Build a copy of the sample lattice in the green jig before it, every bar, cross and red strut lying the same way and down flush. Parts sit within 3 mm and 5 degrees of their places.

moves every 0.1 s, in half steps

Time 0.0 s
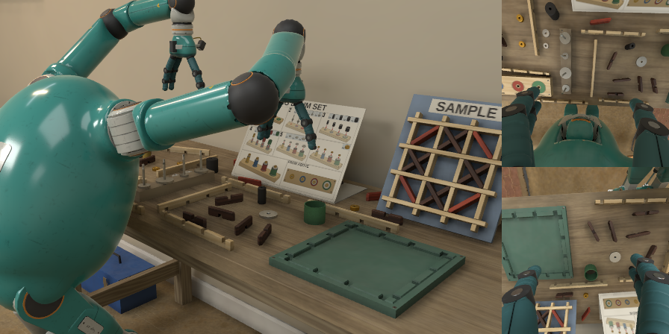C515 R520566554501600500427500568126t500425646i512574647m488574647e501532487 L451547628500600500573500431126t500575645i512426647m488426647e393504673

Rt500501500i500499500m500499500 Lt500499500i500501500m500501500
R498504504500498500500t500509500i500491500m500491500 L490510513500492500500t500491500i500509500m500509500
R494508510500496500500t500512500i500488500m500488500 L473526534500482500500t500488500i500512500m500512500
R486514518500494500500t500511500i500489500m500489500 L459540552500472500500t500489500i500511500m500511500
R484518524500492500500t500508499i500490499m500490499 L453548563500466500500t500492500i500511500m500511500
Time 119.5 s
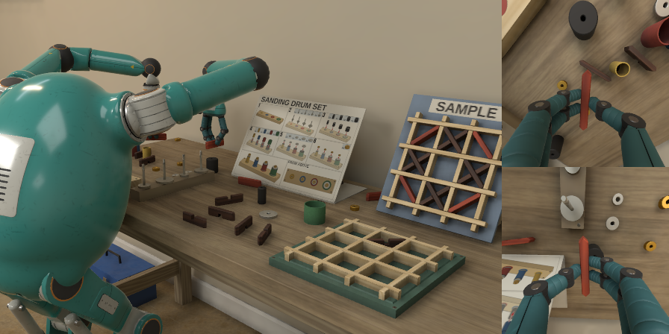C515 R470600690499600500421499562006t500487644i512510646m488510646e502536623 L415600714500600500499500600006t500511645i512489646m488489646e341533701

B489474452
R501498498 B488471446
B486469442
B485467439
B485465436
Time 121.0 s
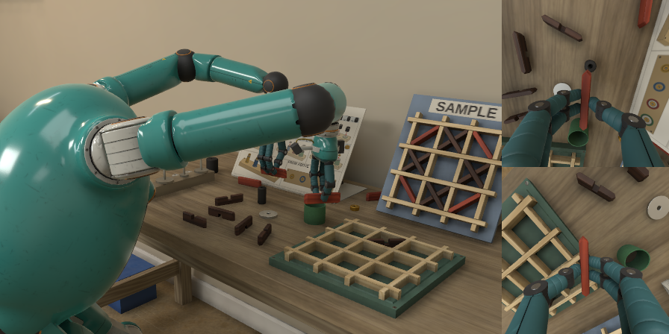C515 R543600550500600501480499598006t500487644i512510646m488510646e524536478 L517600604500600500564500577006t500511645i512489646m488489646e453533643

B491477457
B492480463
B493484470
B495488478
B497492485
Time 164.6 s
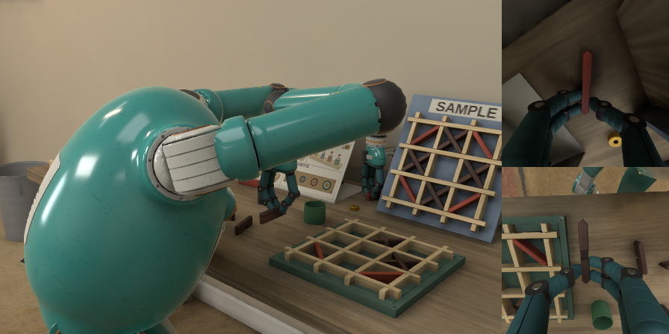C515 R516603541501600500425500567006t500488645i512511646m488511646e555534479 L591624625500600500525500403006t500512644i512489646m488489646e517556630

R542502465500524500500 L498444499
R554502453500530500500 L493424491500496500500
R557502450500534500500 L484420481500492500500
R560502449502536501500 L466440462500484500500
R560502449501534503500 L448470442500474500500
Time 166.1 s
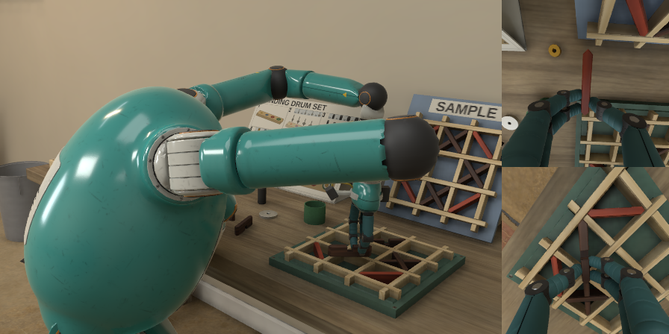C515 R558612506498600504497496600006t500488645i512511646m488511646e554541431 L575603579500600500573500432006t500512644i512489646m488489646e518543627

hold
R497500501 L499500502500500500500
hold
hold
R498508499502500501500
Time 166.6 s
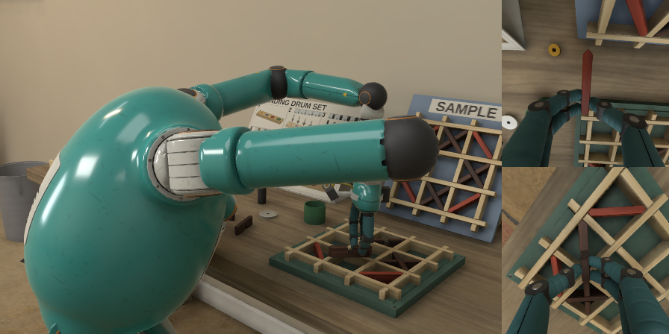C515 R558612506498600504497496600006t500488645i512511646m488511646e554541431 L575603579500600500574500432006t500512644i512489646m488489646e518543627

R496514498504500502500
R496518498
R500516500
R500514500
R500512500
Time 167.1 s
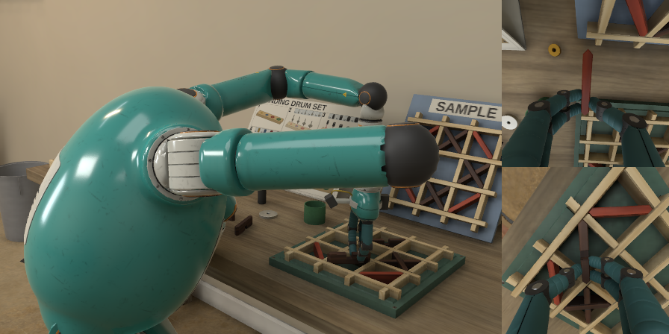C515 R557616506498600506497494600006t500488645i512511646m488511646e554543430 L575603579500600500574500432006t500512644i512489646m488489646e518543627

R500508500t500523488i500479490m500480490
R500504500
hold
R500504500500500500500
Rt500518492i500484493m500485494
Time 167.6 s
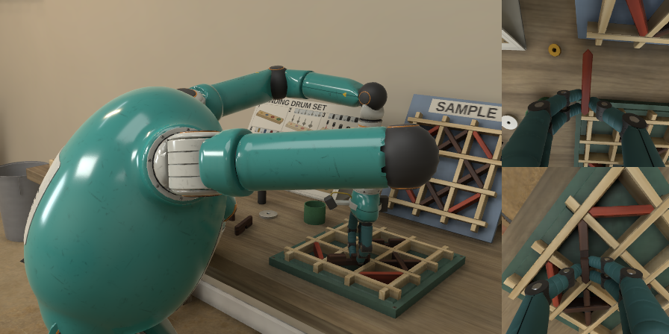C515 R557617507498600506497494600006t500488645i512511646m488511646e554544430 L575603579500600500574500432006t500512644i512489646m488489646e518543627

Rt500506497i500495498m500495498 Lt500477488m500520490
R503504499t500499500i500501500m500501500
Rt500498500i500502500m500502500
R503502499t500498500i500504500m500504501
Rm500504501
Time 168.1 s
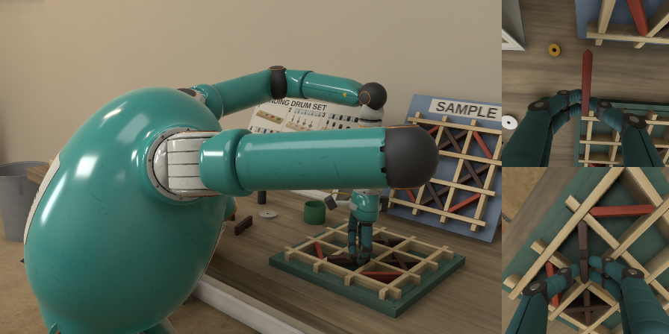C515 R557617506498600506497494600011t500484645i512513646m488512645e554544430 L575603579500600500574500432006t500512644i512489646m488489646e518543627

R501498498t500499499m500504501
R500484500m500504501
R496472498i500501500m500504501
R479478483496500498500t500499500i500501500m500502500
R465494470493500495500t500499501i500501500m500501500
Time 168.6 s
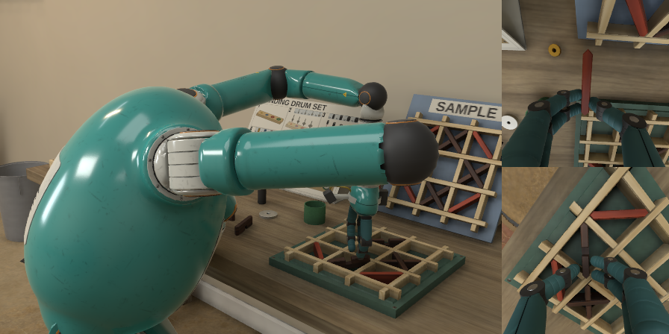C515 R555613505498600505497495600015t500483645i512516646m488516646e553542428 L575603579500600500574500432006t500512644i512489646m488489646e518543627

R472508478493498495500i500501500
R490518494
R498522499i500501500
R500520500 L502502496500498500500
R500512500 L507502473500490500500
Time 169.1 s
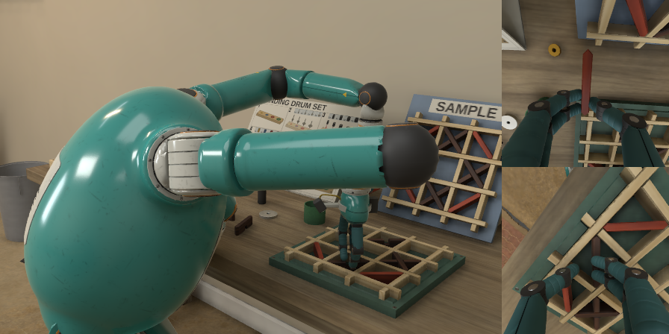C515 R552617502501600502496498600016t500482646i512516646m488516646e553543427 L575603578500600500574500433006t500512644i512489646m488489646e518543627

R501502498m500501501 L515502443500482500500
R502476496e495478496 L522502420500474500500
R503450488i500502501 L527502407500468500500
R513452453i500501500 L527500403502466501500
R524472415499500502500 L526502400502466501500
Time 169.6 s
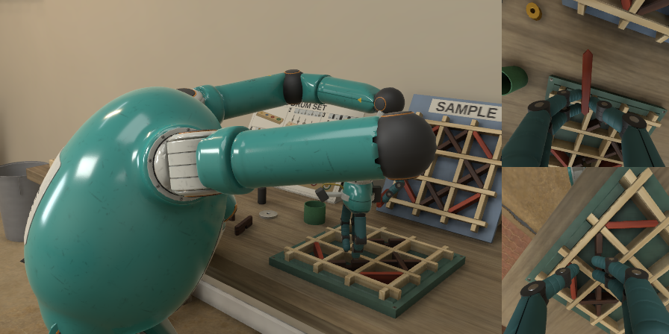C515 R553609497501600502496498600018t500482646i512517647m488517647e550538422 L581604557499600500589501454006t500512644i512489646m488489646e529544611

R531486398t500499500 L526502398499466502500
R532492396 L528502401499466502500
R530496395497500501500 L527504403501466503500
R530498395e434488439 L527506403501466503500
R532498396 L527512403502468501500
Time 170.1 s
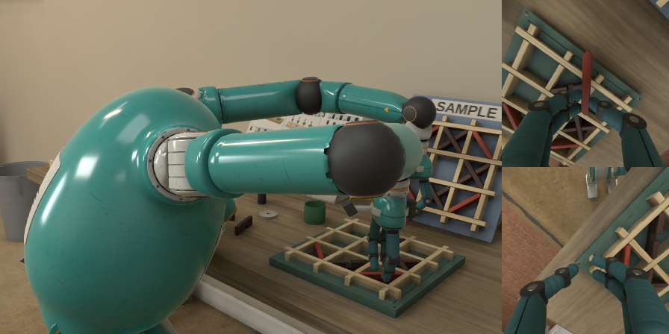C515 R562607469500600501496499600019t500482646i512517646m488517647e532536401 L588605530496600500599504485006t500512644i512489646m488489646e538546583

R530496400498500499500 L524520408501470498500
R526498409 L519532428501478498500
R521498428 L513540453501488498500i500520490
R511500461 L506528479
R503500488
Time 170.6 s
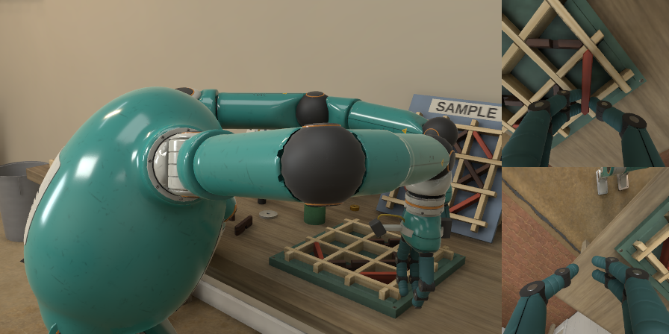C515 R568607448500600501496499600019t500482646i512517646m488517647e520536392 L593613513496600501600504502006t500512644i512489646m488489646e538552561

hold
L500500500
hold
L500506500499500502500
L502514501496498505500
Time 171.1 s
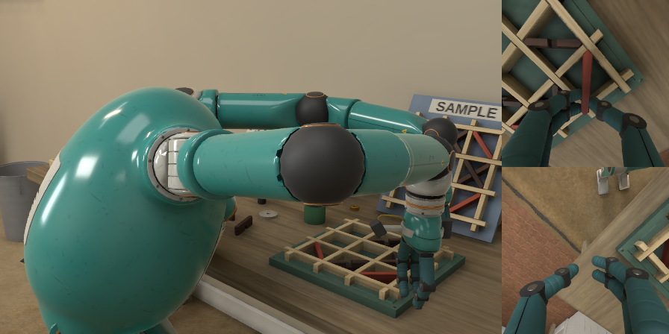C515 R568607448500600500496500600019t500482646i512517646m488517647e520536392 L593613513496600500600504502006t500512644i512489646m488489646e538552561

L500516500
L500516500
L502514501
L500512500
hold
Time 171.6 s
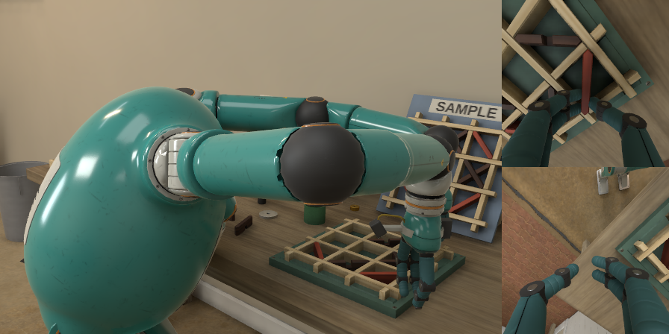C515 R568607448500600500496500600019t500482646i512517646m488517647e520536392 L593617513494600498600506503006t500512644i512489646m488489646e537555560

hold
L500502500
hold
Lt500488495i500510496m500510496
Lt500501500i500501500m500501500
Lt500501500i500499500m500499500
L500500500t500502500i500497500m500497500
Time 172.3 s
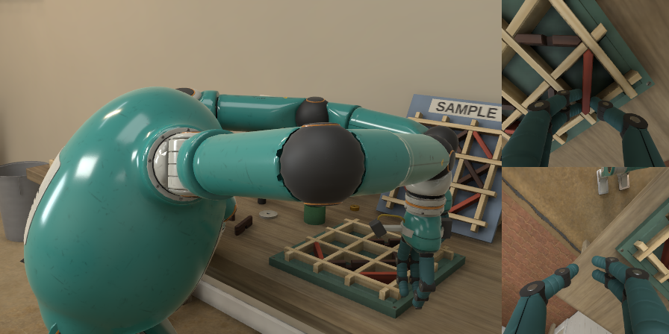C515 R568607448500600500496500600019t500482646i512517646m488517647e520536392 L593617513494600498600506503009t500514645i512488647m488489646e537555560

Lt500502500i500497500m500496500
hold
L501490498t500502500
L501474498
L509472515501502498500i500498500m500498500
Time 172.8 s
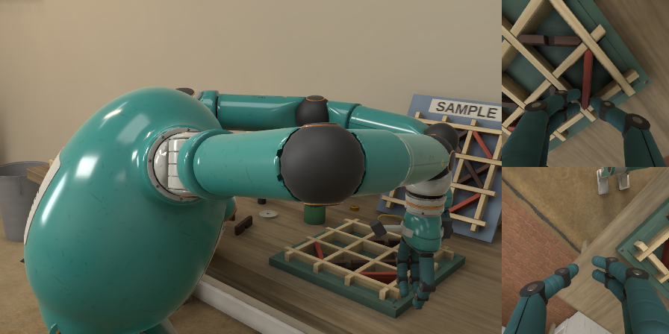C515 R568607448500600500496500600019t500482646i512517646m488517647e520536392 L593615513494600499600506503014t500516645i512485647m488485646e537553560

L523486540501502492500
L524504542502500490500t500501501
L512516524
L504522506
L500522500t500501500
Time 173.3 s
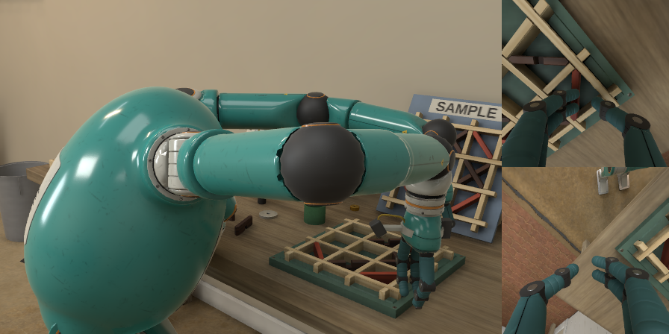C515 R568607448500600500496500600019t500482646i512517646m488517647e520536392 L597616520499600500600501502017t500517646i512484647m488483646e538553566

L500516500
L500508500
R495500517500506500500t500498500i500502500m500502500 L500490500
R484500543500514500500 L499462502i500499501m500499501
R474498569500522500500 L491448522
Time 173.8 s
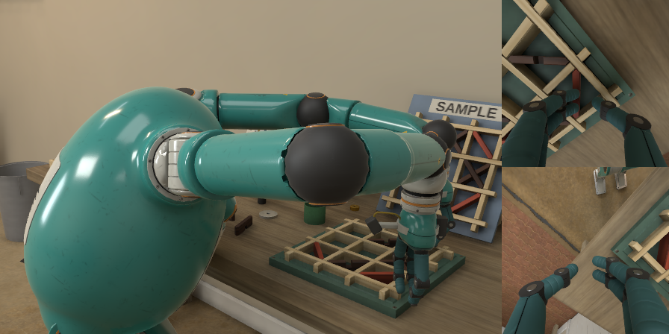C515 R567607452500600500501500600021t500480646i512519646m488518647e522536393 L597614520499600500600501502018t500518645i512483647m488483646e538552566

R466498590500530500500 L473462560500498500500
R462500599500532500500e559496546 L460478587500496500500e494470625
R461500601498532499500 L455490594500494500500e485476621
R460498598500534500500 L455494594500494500500e475482615
R460500598500534500500 L455498594499496502500
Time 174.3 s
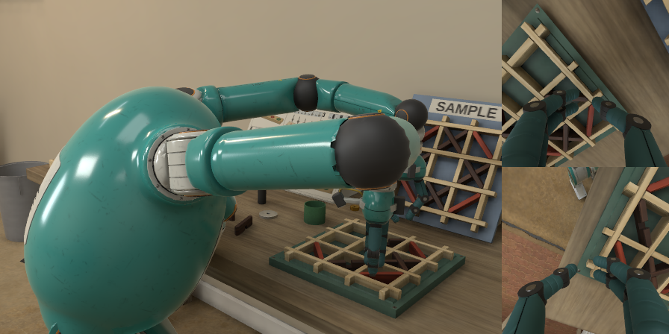C515 R556606478500600500530500595022t500480646i512519646m488519647e538536407 L587607541500600500600500506019t500518645i512483647m488482647e535545596

R460500598500532500500 L455500594499496502500
R459498600500532500500 L456498592499496502500
R460498598502534501500 L456498592501494503500
R462500599503534499500e543490602 L455498594502494501500
R462500599501534498500 L455498594502496501500
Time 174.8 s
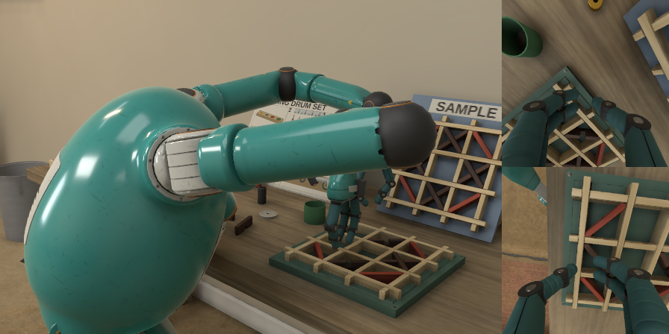C515 R545606505500600500558500581022t500480646i512519646m488519647e553535432 L574607567500600500599500511019t500518645i512483647m488482647e522543621

R460498598500534500500 L455498594502496501500
R460500598502532501500 L458498593500494500500e434486566
R460500598503532499500 L458498593499494502500
R460500598501534498500 L456498592501496503500
R460500598500534500500 L454498591502496501500
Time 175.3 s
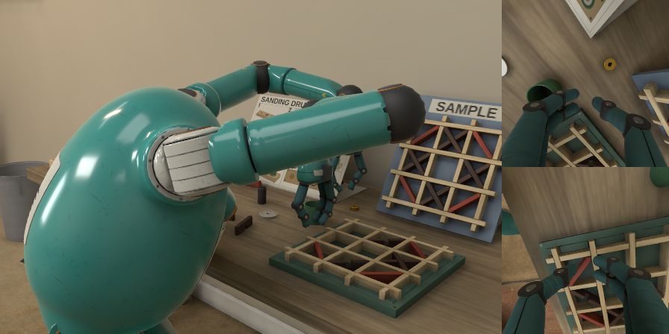C515 R533606532500600500581500559022t500480646i512519646m488519647e558534463 L562607593500600500599500515019t500518645i512483647m488482647e504540639

R465500591502530501500e486494598 L458496587500496500500
R468500578503526499500 L465498574500496500500
R478498554501518498500 L478498549
R490498524 L489500521
hold
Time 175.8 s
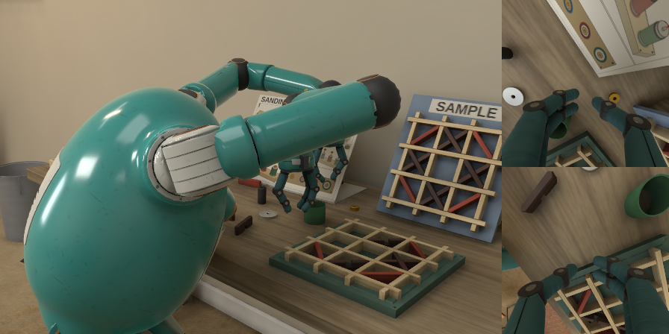C515 R526606550500600499591500542022t500480646i512519646m488519647e554533483 L554606609500600500598499518019t500518645i512483647m488482647e490539647

R501500498502500501500
hold
B497501504
B489505515
B478510531
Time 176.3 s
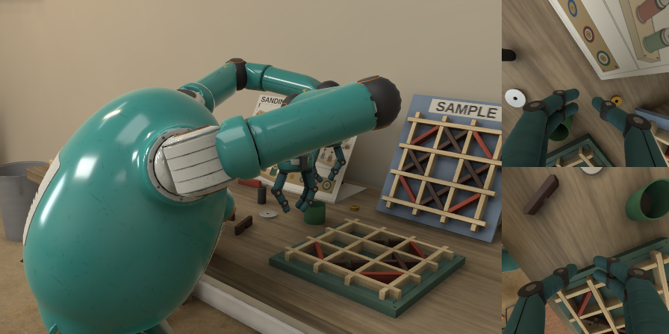C515 R524606551499600500590501544022t500480646i512519646m488519647e553533484 L551606611500600501598500519018t500518645i512483647m488482647e485539648

B467514546
B459517558
B453519565
B451520568
B452520567
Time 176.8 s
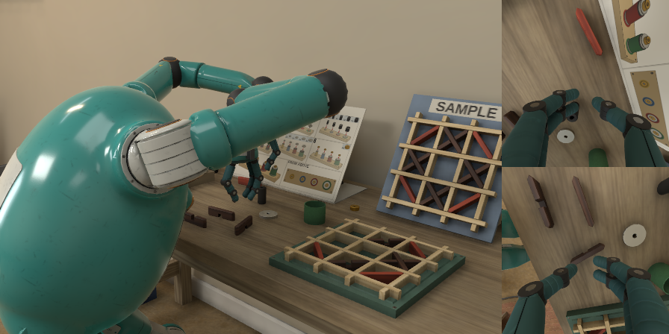C515 R488606571500600500578500562022t500480646i512519646m488519647e532533512 L502606636500600501591500541018t500518645i512483647m488482647e430539657

B456518562
R503502499 L503500499 B463515552
B472511540
B483507525
hold
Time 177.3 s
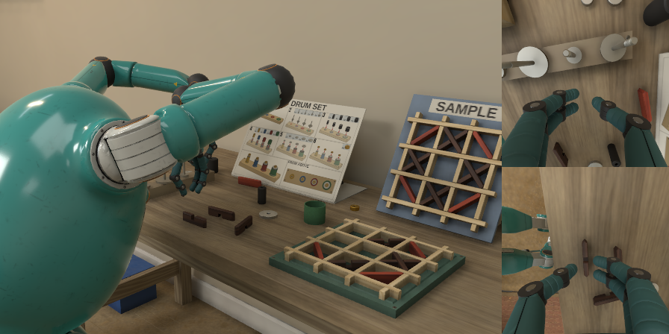C515 R457606580500600500566500575022t500480646i512519646m488519647e511533531 L459606646501600501583499556018t500518645i512483647m488482647e385539655

hold
hold
hold
hold
hold
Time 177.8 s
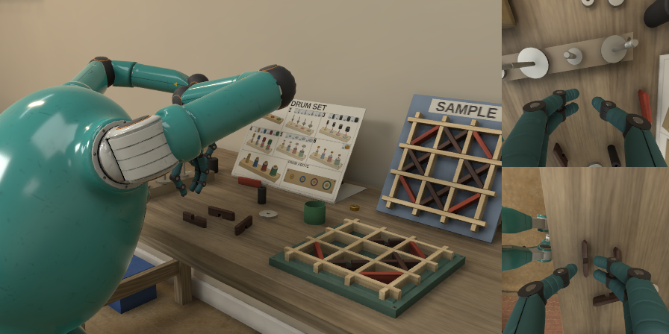C515 R458606581500600500566500575022t500480646i512519646m488519647e512533530 L460606647500600501583500556018t500518645i512483647m488482647e386539655

hold
R500504500
R497522501
R497542503
R496552505
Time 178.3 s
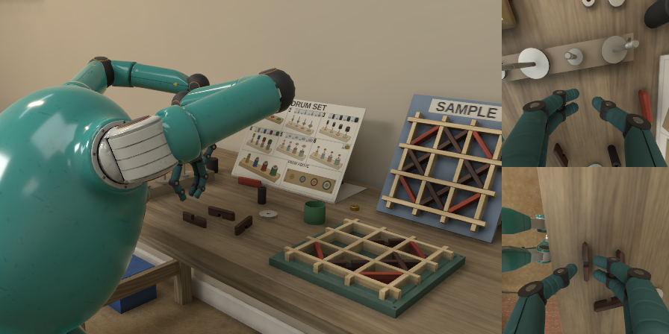C515 R458611581500600500566500575022t500480646i512519646m488519647e511536532 L459606647500600501583500556018t500518645i512483647m488482647e385539655

R497552503t500502500i500498500m500498500
R497546501503498499500t500504499m500496499
R500538500t500504500i500497500m500496500
R500528500500500500500t500505500i500496500m500494500
R500520500t500504500i500496500
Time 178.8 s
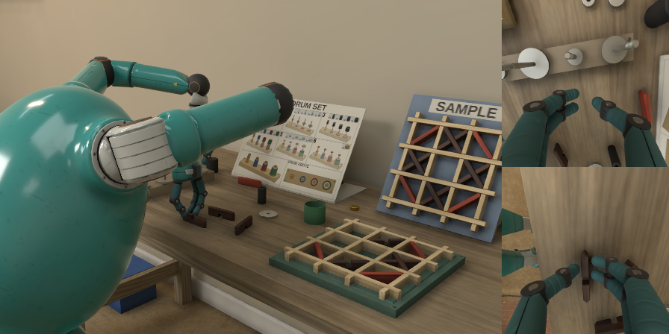C515 R457622581500600500565500576015t500484645i512516646m488515647e511543534 L459606647500600501583500556018t500518645i512483647m488482647e385539655

R500510500t500505500i500496500m500495500
Rt500505500i500496500m500494500
Rt500499500i500496500m500499499
Rt500501499i500499500m500497499
Rt500512495i500493497m500490496
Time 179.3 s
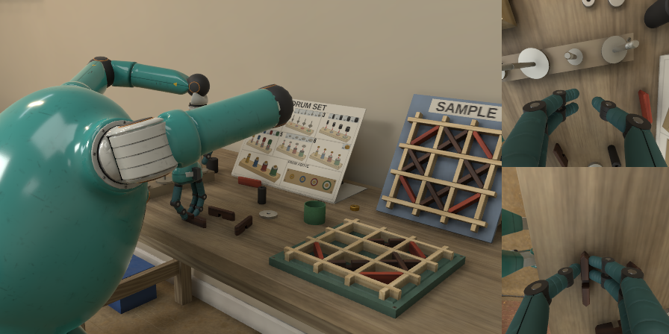C515 R457623582500600500565500576010t500485646i512512647m488512647e511544534 L459606647500600501583500556018t500518645i512483647m488482647e385539655

Rt500522490i500487494m500484493
Rt500527485i500481491m500479490
hold
Rt500525486i500481491
Rt500524487m500478490
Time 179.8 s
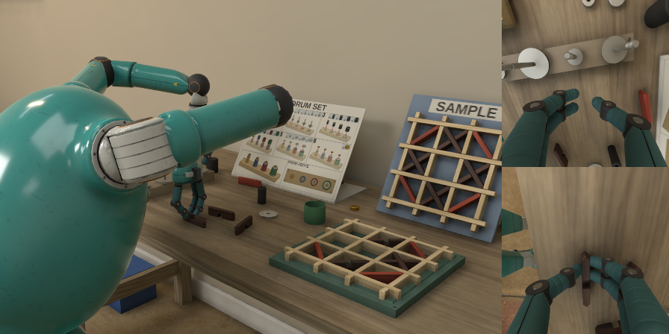C515 R457624581500600500565500576006t500489645i512512646m488511647e511544534 L459606647500600501583500556018t500518645i512483647m488482647e385539655

R500496500 L500494500t500502500i500498500m500498500
R500470500e500478496 L499466502
R503440497e503458486 L494440508500502500500t500502500
R523426486500498500500e518454466 L473440534500514500500
R547428474500492500500e532460448 L451458562500526500500
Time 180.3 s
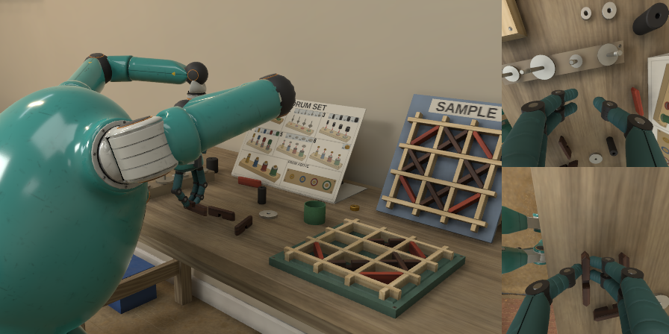C515 R459613580500600501565500576006t500489645i512512646m488511647e513537531 L457596650500600501585500552022t500520645i512481647m488481647e382536654

R569446463500484500500e542470429 L440476577500534500500
R584470454497476501500 L436490582499538502500
R590488448497470501500 L436496582499538502500
R592494449500470500500 L438498583500538500500
R592496449498470499500 L436500582500540500500
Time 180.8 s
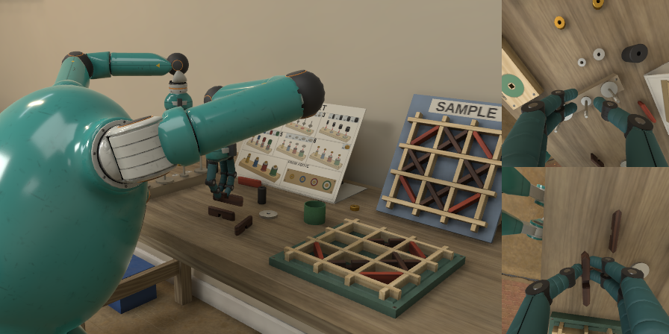C515 R482604568500600501546499589006t500489645i512512646m488511647e525534508 L440593672500600500598500521023t500520645i512481647m488481647e367536652

R592498449498470499500 L436500582500540500500
R592500449498472499500e521502411 L436500582501540503500
R592498449497472501500 L436500582501540503500
R592498449499470502500 L436500582500540500500
R592498449500470500500 L436500582500540500500
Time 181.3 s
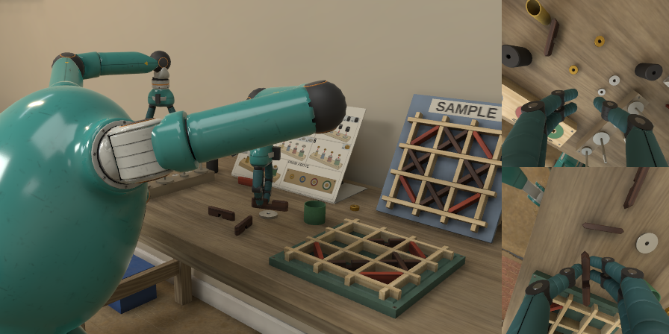C515 R508604554499600500520500598006t500489645i512512646m488511647e531536484 L422593695500600499599500483023t500520645i512481647m488481647e362536651

R592498449498470499500 L437506580502540501500
R590498450498470499500 L437514580502538501500
R578500456500474500500e495500448 L440532577500530500500
R562500465500480500500 L449552568500520500500
R535498482501488498500i500480490m500478489 L464566546502510501500
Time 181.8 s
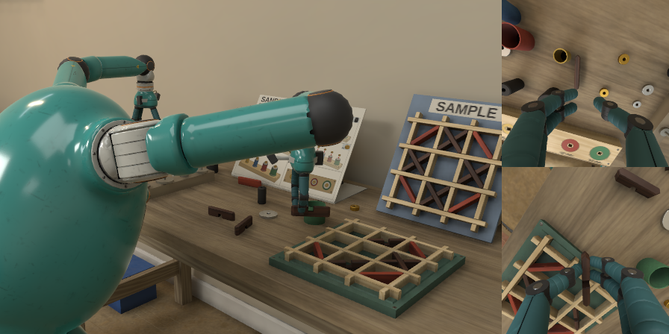C515 R530603542499600500495500600006t500489645i512512646m488511647e531538468 L405600716500600499589499455023t500520645i512481647m488481647e366540653

R511500494 L481568525
L492542510
hold
L500500500
hold
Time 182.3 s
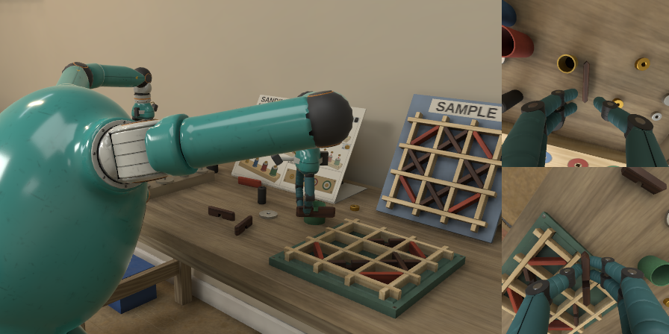C515 R532603541500600500493500600006t500489645i512512646m488511647e531538467 L403609719500600500589500454023t500520645i512481647m488481647e367543654

L502506501e504494500
L502534501
L502560501i500501500m500501500
L500562500t500496499i500504499m500504499
L499544502t500497500m500504500
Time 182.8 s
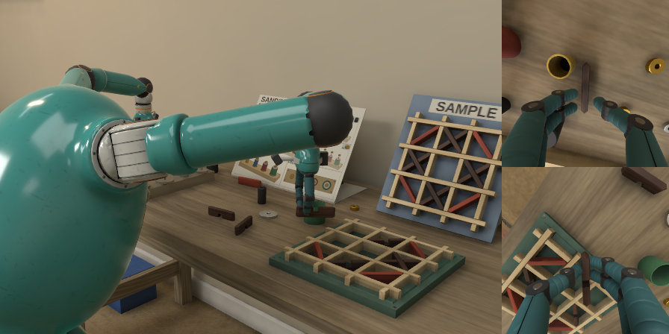C515 R531604541500600500493500600006t500489645i512512646m488511647e531538467 L403619720500600500589500454021t500520645i512482647m488481647e369546654

L500528500t500495500i500506500m500506500
L500518500t500496500m500505500
L500510500t500496500i500505500m500506500
Lt500496500i500506500m500506500
Lt500500501i500501500m500501500
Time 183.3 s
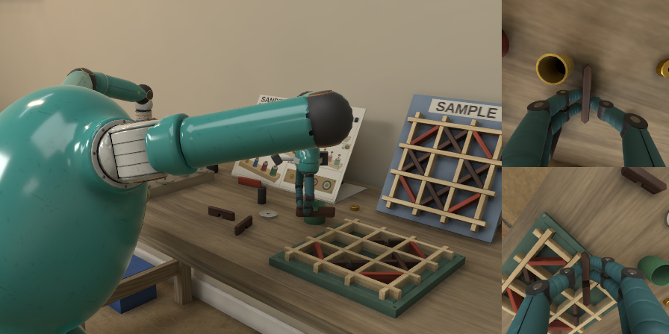C515 R531603541500600500493500600006t500489645i512512646m488511647e531538467 L403624720500600500589500454010t500515646i512488647m488488647e370548655

Lt500490496i500508497m500507497
Lt500481490i500515493m500514493
Lt500474485i500520490m500519490
Lt500476486
Lt500476487i500521490m500520490
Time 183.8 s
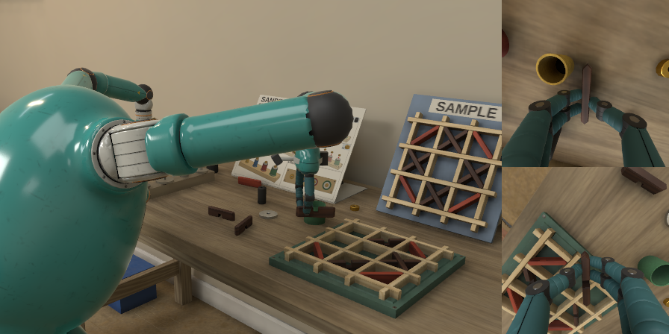C515 R531603541500600500493500600006t500489645i512512646m488511647e531538467 L403624720500600500589500454006t500512644i512489647m488489646e370548655

hold
Lt500477488
R503500499 L500496500
R520502489t500523488 L500472500
R538506477 L502444496
R553514466506500500500 L515428478500498500500
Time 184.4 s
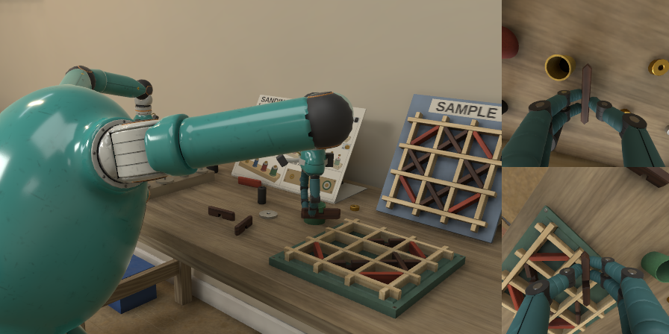C515 R536604539500600500493500600006t500489645i512512646m488511647e530538464 L403618719500600500589500454006t500512644i512489647m488489646e368545654

R557524461511500500500 L531428461500496500500
R542536472507500499500 L548444442500490500500
R522540489 L559466429499480502500
R507526499 L563484424499476502500
L564494423500476500500
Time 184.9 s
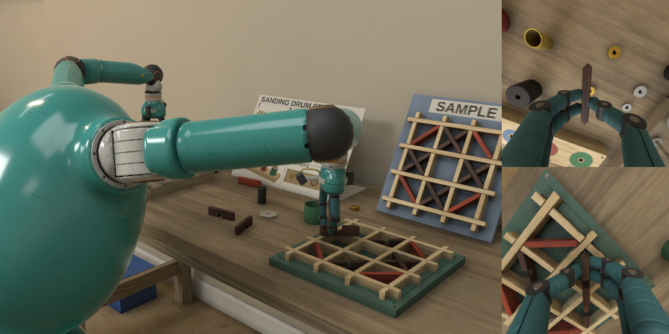C515 R545612534500600505493495600006t500489645i512512646m488511647e530542458 L416605703499600501594501466006t500512644i512489647m488489646e363539651

L563496420501476498500
R500500500 L563498420498476499500
L565498421498476499500
L564500423498478499500e524498505
L556498432498480499500e526492504
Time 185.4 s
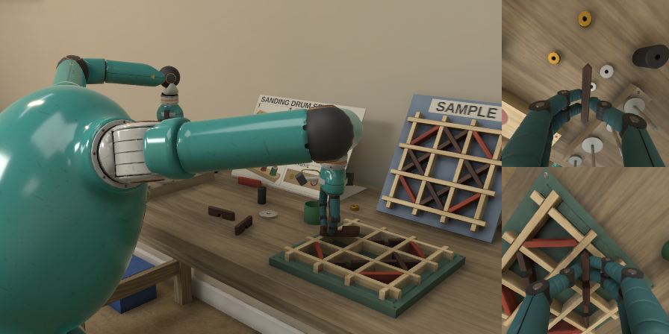C515 R545612534501600505493495600006t500489645i512512646m488511647e530542458 L434604681499600501599501487006t500512644i512489647m488489646e365538652

Re498492499 L543498446500484500500e522498505
L523498470500490500500
L506502492
hold
hold
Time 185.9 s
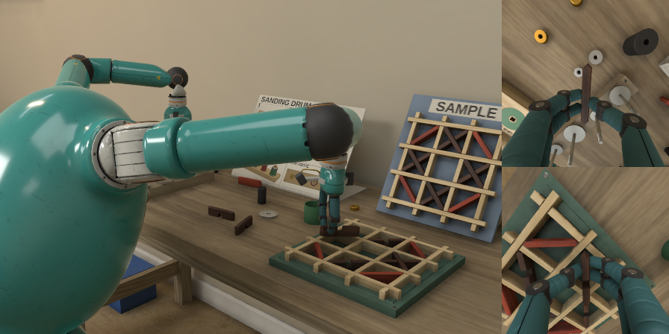C515 R545612534501600505493495600006t500489645i512512646m488511647e529541458 L440604674499600500600501495006t500512644i512489647m488489646e369538653

hold
hold
hold
L499500502
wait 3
R500508500503500497500
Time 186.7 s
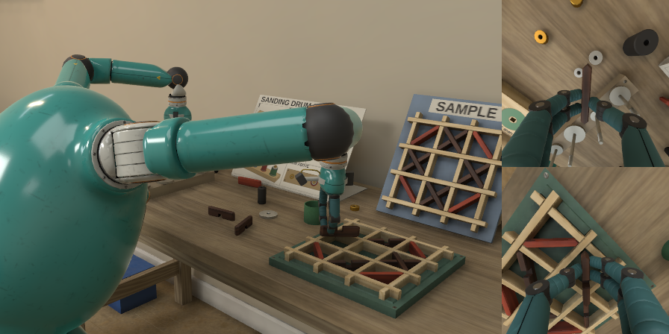C515 R545612534501600506493494600006t500489645i512512646m488511647e529541458 L440604674499600500600501495006t500512644i512489647m488489646e369538653

R500514500504500495500
R498516499
R500516500501502498500
R502514501
R500512500
